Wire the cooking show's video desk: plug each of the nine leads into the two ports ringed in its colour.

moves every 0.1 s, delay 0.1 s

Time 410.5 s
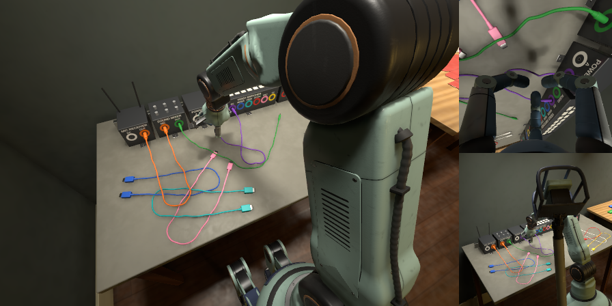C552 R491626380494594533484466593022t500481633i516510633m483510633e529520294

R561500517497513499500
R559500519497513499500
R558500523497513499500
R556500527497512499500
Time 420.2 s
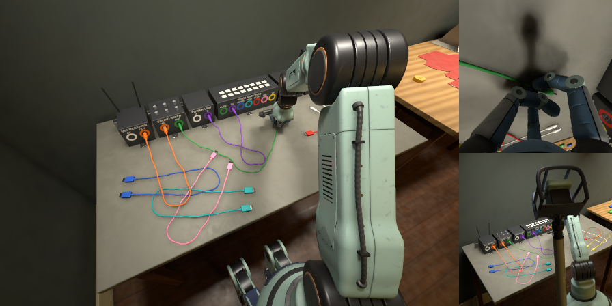C552 R557650406507597523527476593014t500528602i508499630m492499630e547538321

R500496500
R500489500
R500476500
R499465500
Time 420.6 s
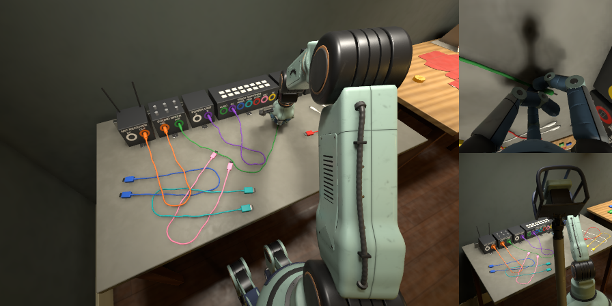C552 R557646406507597523527476593014t500528603i508499630m492499630e547537320

R496459499499499500500
R490459497499496500500
R478469493499491500500
R466481489499485500500
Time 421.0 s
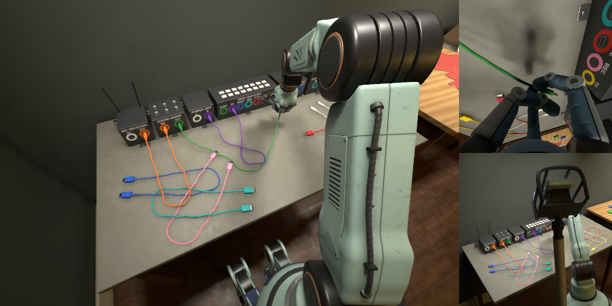C552 R554629406506597523523476594014t500528603i508499630m492499630e546530313

R456492486499481500500
R448497485499478500500
R445500483498477500500
R445500483498476501500
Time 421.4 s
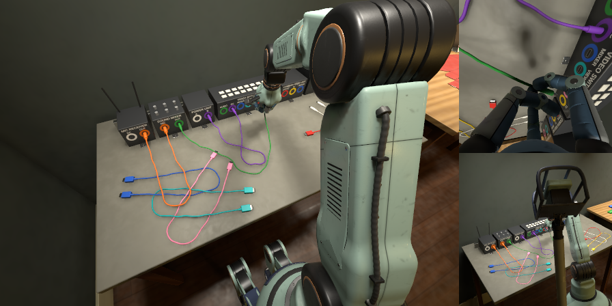C552 R533625400499598522494478597014t500528603i508499630m492499630e541526308

R448501484498477501500
R452501487499480500500
R460508494499484500500
R469516502499488501500
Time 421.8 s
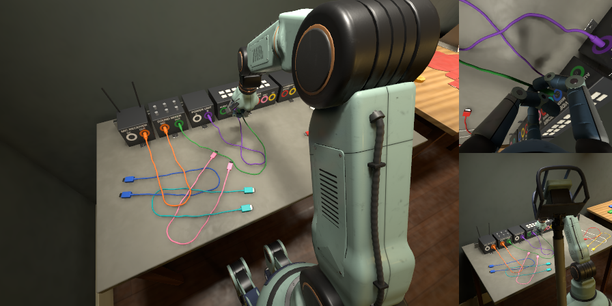C552 R511626393493598519463480591014t500528603i508499630m492499630e535525305

R479525511
R488527517500498500500
R492522516
R495512512
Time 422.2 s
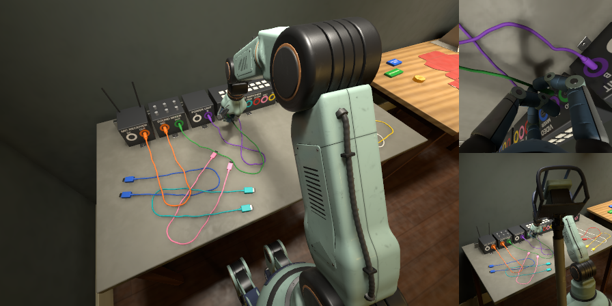C552 R503637398491598517456481588014t500528603i508499630m492499630e530532312

R498505507
hold
R500500500
hold
hold
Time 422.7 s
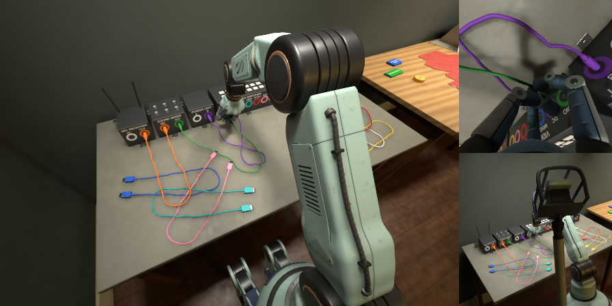C552 R502639401491598517456481588014t500528603i508499630m492499630e529536316

hold
R498499502498502500500
R495498505497503499500
R493498507496503498500
R494499506496503498500
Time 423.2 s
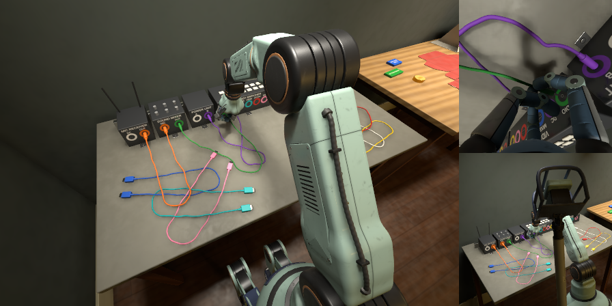C552 R501638401492599515458483589014t500528603i508499630m492499630e528537317

R497501505
R500503505
R502503506
R502503505
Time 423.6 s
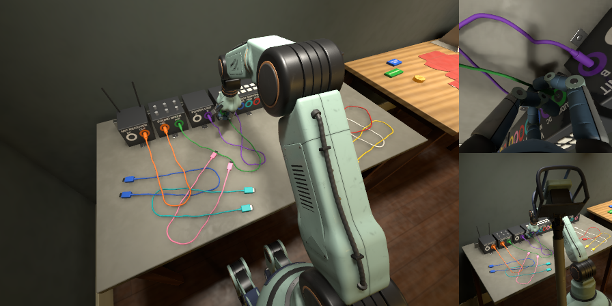C552 R499639404494599512460487591014t500528603i508499630m492499630e527541320

R500500505
R498498504
hold
R499499501
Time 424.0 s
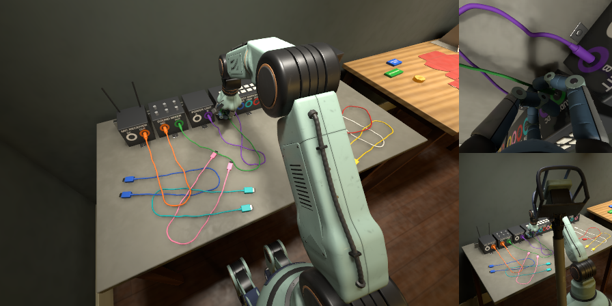C552 R499639406494599512460487591014t500528603i508499630m492499630e527543321

hold
hold
hold
hold
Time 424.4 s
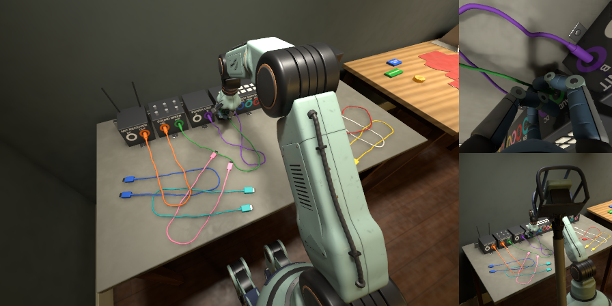C552 R499639406494599512460487591014t500528603i508499630m492499630e527543321

R500500501502500501500
R500500501505500502500
R500500501506501502500
R499500501506501503500
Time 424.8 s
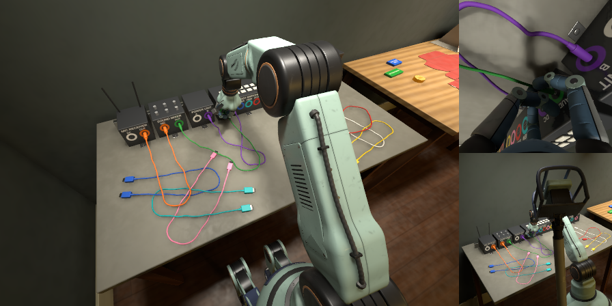C552 R499639406493599515460483590014t500528603i508499630m492499630e527541320

R499500501506500503500
R500500501507500503500
R499500502507500503500
R499500502507500503500
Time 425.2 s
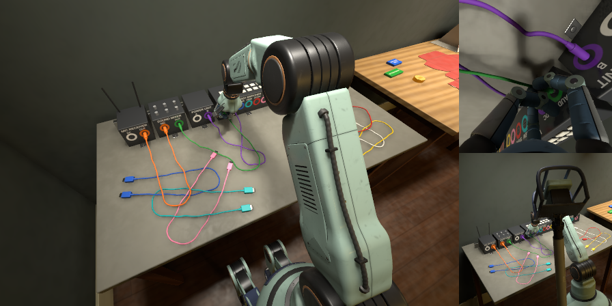C552 R499639407489596525462473588014t500528603i508499630m492498630e528537317

R499500502506500503500
R499500502506500503500
R498500504
R497500507502500501500
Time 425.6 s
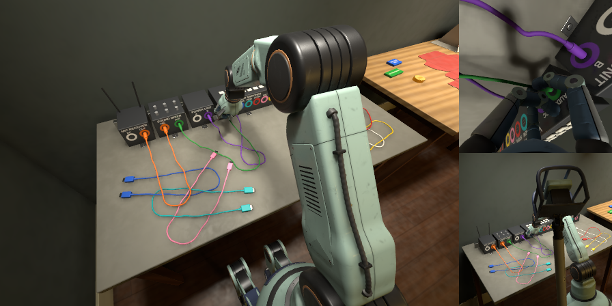C552 R499639408485593534463463585014t500528603i508498630m492498629e529535315

R496500509
R496500510
R496501510
R496500510
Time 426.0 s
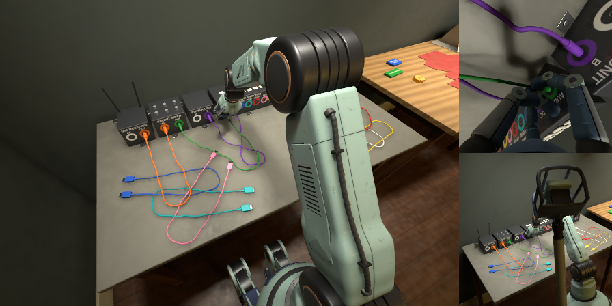C552 R498639410484592535463462585015t500528603i508495628m492495628e529536316

R498500505
R500500499
R502500495
R503500493
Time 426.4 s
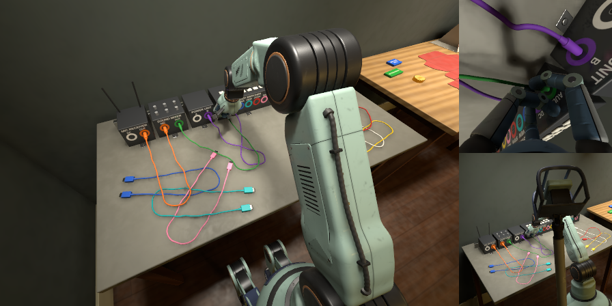C552 R498639410484592535463461584015t500528603i508495628m492495628e529535315

hold
R501500498
hold
hold
R500500500t500477522i508508503m492509503
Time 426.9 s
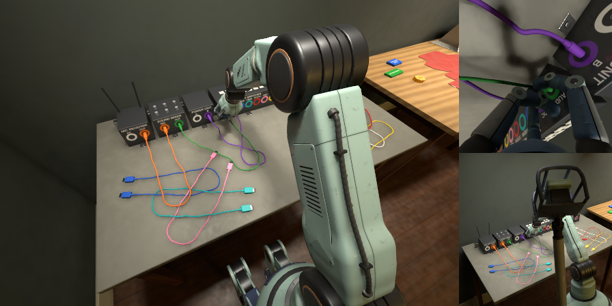C552 R498639408484592535463461585013t500528603i508499630m492499630e529535315

R500500501t500454530i512511503m487512503
Ri513513503m486513503
Rt500470513i508510502m491510502
R501502497t500478508i501503500m499502500
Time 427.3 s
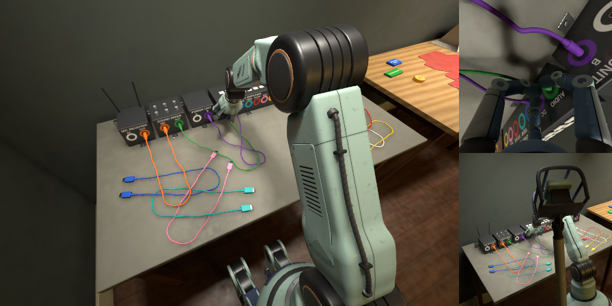C552 R498638409484592536463461584011t500497626i517508633m483508632e529535315

R502501494t500481508i497499500m503499500
R503494491t500483508
R505485488t500486507i498498500m502498500
R509473481500499500500m501499500
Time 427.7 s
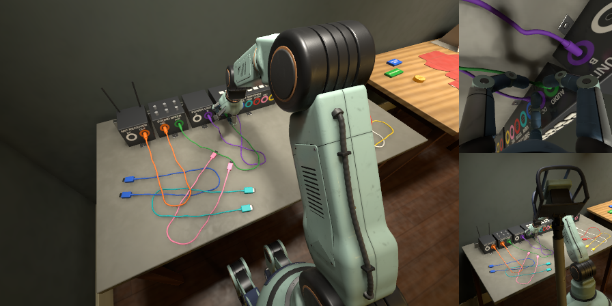C552 R499636407484592535463461585027t500477633i517511633m482511633e530533313

R512461475500497499500t500503500
R514454469499492499500t500509497
R516452466498488499500t500510497
R518454465498485499500t500507497
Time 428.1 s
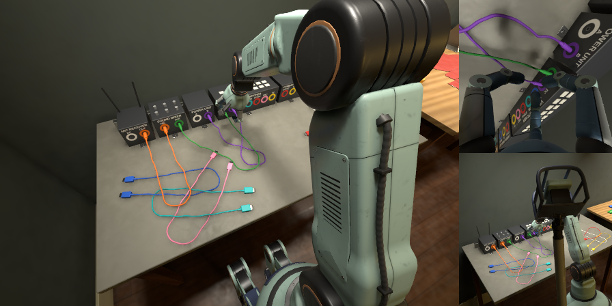C552 R504621396482592534458461582027t500474635i517510633m483510633e535522300

R518455463498481499500
R519462463497475498500
R518472464497471497500
R517483467497467497500
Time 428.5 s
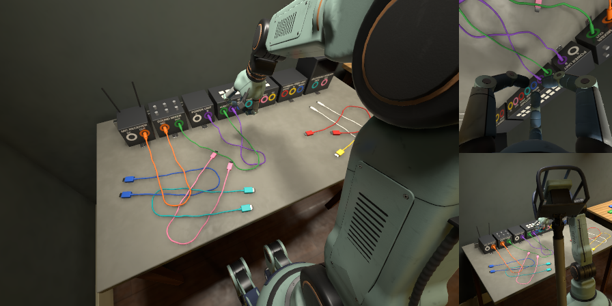C552 R511602381475593526436464568023t500481632i517510633m483510633e541513284

R516492471497465497500
R515502475497464496500
R512512480498464496500
R508527488499464496500
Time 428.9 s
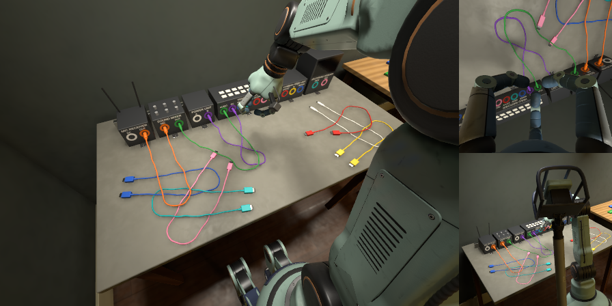C552 R518598367471595509409469529022t500481632i517510633m483510633e543511278

R504539496500467496500
R500545503500474497500
R498545507500481498500
R498534508500488498500
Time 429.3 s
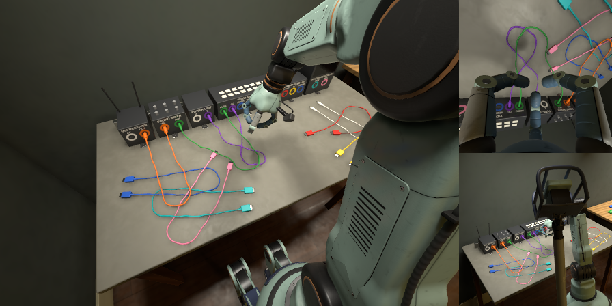C552 R521613364474596495405474483022t500481632i517510633m483510633e542514288

R498520506500493499500
R499509502
R500503500501499500500
hold
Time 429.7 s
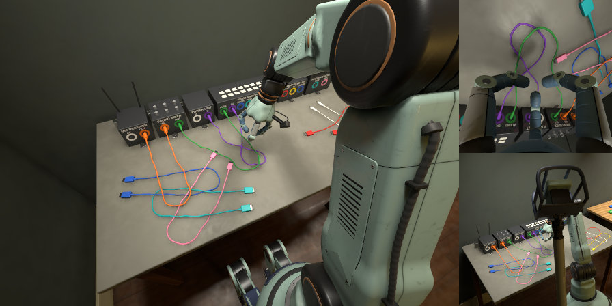C552 R520623366476597491408475471022t500481632i517510633m483510633e541518296

R500499500
hold
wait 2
R500499500
hold
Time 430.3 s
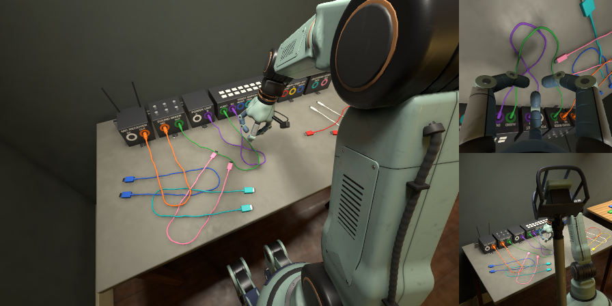C552 R520623366476597492408475471022t500481632i517510633m483510633e541518295

hold
hold
B500499500
B500496500
B500492500
